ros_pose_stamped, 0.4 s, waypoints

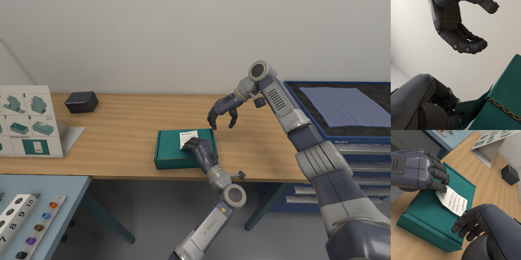R 588 -113 137, 0 -5 -100, 1 100 -5, 47, tips 15 16 124, 21 77 125, 4 77 125, -12 79 122, -27 80 109. L 516 10 97, 62 65 -44, -57 0 -82, 0, tips 14 -42 124, 21 -54 125, 3 -52 125, -12 -50 122, -28 -52 109. Base. Camera 116 -2 581, 71 0 -70, -1 -100 0
right_pose: {position: {x: 0.5881, y: -0.1133, z: 0.1374}, orientation: {x: 0.003, y: 1.000, z: -0.025, w: 0.000}}
right_gripper: {position: 0.0466}
right_thumb: {thumb_x: 0.0149, thumb_y: 0.0157, thumb_z: 0.1239}
right_index: {index_x: 0.0211, index_y: 0.0774, index_z: 0.1252}
right_middle: {middle_x: 0.0044, middle_y: 0.0773, middle_z: 0.1250}
right_ring: {ring_x: -0.0125, ring_y: 0.0787, ring_z: 0.1217}
right_little: {little_x: -0.0275, little_y: 0.0804, little_z: 0.1094}
left_pose: {position: {x: 0.5164, y: 0.0105, z: 0.0973}, orientation: {x: -0.703, y: 0.474, z: -0.090, w: 0.523}}
left_gripper: {position: 0.0000}
left_thumb: {thumb_x: 0.0144, thumb_y: -0.0423, thumb_z: 0.1239}
left_index: {index_x: 0.0211, index_y: -0.0543, index_z: 0.1248}
left_middle: {middle_x: 0.0032, middle_y: -0.0516, middle_z: 0.1248}
left_ring: {ring_x: -0.0122, ring_y: -0.0499, ring_z: 0.1219}
left_little: {little_x: -0.0277, little_y: -0.0519, little_z: 0.1095}
base: {forward: 0.0000, left: 0.0000, turn_left: 0.000}

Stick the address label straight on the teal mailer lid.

right_pose: {position: {x: 0.5879, y: -0.1131, z: 0.1376}, orientation: {x: 0.003, y: 1.000, z: -0.026, w: 0.000}}
right_gripper: {position: 0.0469}
right_thumb: {thumb_x: 0.0150, thumb_y: 0.0154, thumb_z: 0.1239}
right_index: {index_x: 0.0211, index_y: 0.0782, index_z: 0.1252}
right_middle: {middle_x: 0.0043, middle_y: 0.0774, middle_z: 0.1250}
right_ring: {ring_x: -0.0125, ring_y: 0.0785, ring_z: 0.1217}
right_little: {little_x: -0.0275, little_y: 0.0807, little_z: 0.1094}
left_pose: {position: {x: 0.5150, y: 0.0094, z: 0.0950}, orientation: {x: -0.703, y: 0.474, z: -0.091, w: 0.523}}
left_thumb: {thumb_x: 0.0147, thumb_y: -0.0519, thumb_z: 0.1205}
left_index: {index_x: 0.0209, index_y: -0.0485, index_z: 0.1229}
left_middle: {middle_x: 0.0044, middle_y: -0.0452, middle_z: 0.1215}
left_ring: {ring_x: -0.0122, ring_y: -0.0507, ring_z: 0.1220}
left_little: {little_x: -0.0279, little_y: -0.0525, little_z: 0.1094}
